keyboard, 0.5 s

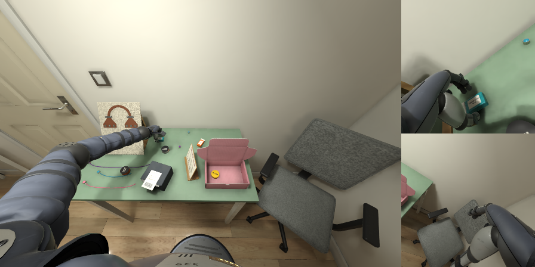R 526 187 130, 0 100 0, 14 0 99, 96, tips 15 -12 123, 23 106 124, 6 106 125, -10 40 67, -22 39 60. L -283 681 601, 1 99 14, -2 14 -99, 49, tips 15 -15 124, 23 -79 125, 6 -79 125, -10 -40 66, -21 -39 60. Base. Head 8 47. Camera 713, 0 73 68, 100 0 0

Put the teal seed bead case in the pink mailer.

L> f14 x15 thumb 0 -7 0 index 0 9 0 middle 0 7 0
